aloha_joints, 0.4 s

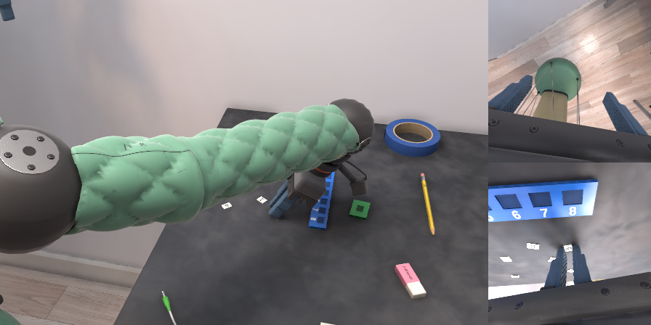R joints 37 55 -49 71 89 -94 46, 707 -556 776, -35 36 -86, -65 -76 -6, 11. L joints 140 -7 -143 136 109 -19 103, 443 -34 1064, 0 0 -100, 0 -100 0, 110. Torso joints 804. Camera 254 -1096 1390, 47 66 -59, 81 -59 -2
[2.438, -0.124, -2.495, 2.372, 1.908, -0.340, 1.799, 1.00, 0.644, 0.951, -0.850, 1.240, 1.554, -1.639, 0.803, 0.10, 0.804]

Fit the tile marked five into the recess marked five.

[2.439, -0.124, -2.496, 2.373, 1.907, -0.339, 1.799, 1.00, 0.661, 0.950, -0.857, 1.241, 1.545, -1.666, 0.773, 0.00, 0.804]
